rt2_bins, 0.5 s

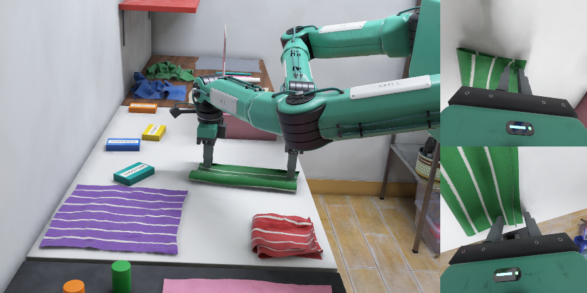R 414 -153 20, 0 -7 -100, -13 -99 7, 45. L 638 -180 20, 0 -7 -100, -13 -99 7, 17. Base. Camera 611 1064 570, 0 -93 -38, -100 -1 4

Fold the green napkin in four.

0 128 128 128 128 127 128 164 128 128 128 128 128 128 233 128 128 128
